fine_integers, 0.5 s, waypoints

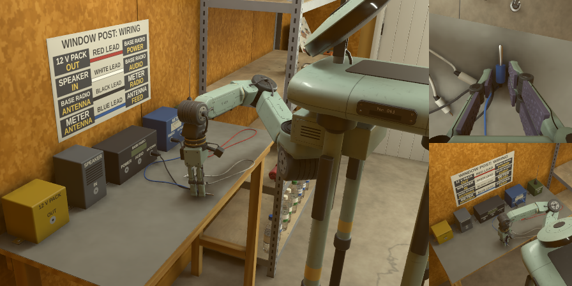R 494 128 873, -9 -3 -100, -33 94 0, 25. Base. Camera -191 1105 1531, 50 -77 -39, -83 -55 3
49352,12768,87343,5087,-30048,210,2473,0,0,0

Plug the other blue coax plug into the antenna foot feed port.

49342,12823,86915,5088,-30054,191,0,3,2,1
